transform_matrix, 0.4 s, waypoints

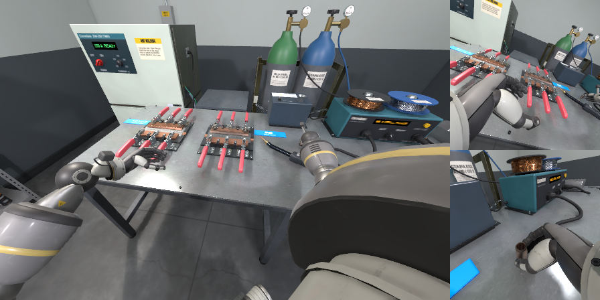R 486 -797 48, 65 -31 -69, -42 -91 0, 17, tips 12 24 104, 18 53 106, 3 54 105, -10 47 102, -23 49 92. L 603 -90 196, -33 -82 -47, -93 38 0, 50, tips 13 -8 105, 18 -71 105, 3 -71 105, -10 -71 102, -23 -73 92. Head -36 40. Camera 192 -50 542, 62 -45 -64, -58 -81 0
right matrix: 0.627 -0.424 0.654 0.486 -0.294 -0.905 -0.306 -0.797 0.722 0.000 -0.692 0.048; gripper: 0.017; thumb: 0.012 0.024 0.104; index: 0.018 0.053 0.106; middle: 0.003 0.054 0.105; ring: -0.010 0.047 0.102; little: -0.023 0.049 0.092
left matrix: -0.175 -0.926 -0.333 0.603 -0.438 0.377 -0.816 -0.090 0.882 0.003 -0.472 0.196; gripper: 0.050; thumb: 0.013 -0.008 0.105; index: 0.018 -0.071 0.105; middle: 0.003 -0.071 0.105; ring: -0.010 -0.071 0.102; little: -0.023 -0.073 0.092
head: -0.621 0.699

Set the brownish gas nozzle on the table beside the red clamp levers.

right matrix: 0.629 -0.417 0.656 0.487 -0.289 -0.909 -0.301 -0.793 0.722 0.000 -0.692 0.102; gripper: 0.002; thumb: 0.014 0.035 0.101; index: 0.018 0.044 0.104; middle: 0.004 0.050 0.104; ring: -0.010 0.048 0.102
left matrix: -0.175 -0.927 -0.333 0.602 -0.438 0.376 -0.816 -0.089 0.882 0.003 -0.472 0.196; index: 0.018 -0.071 0.106
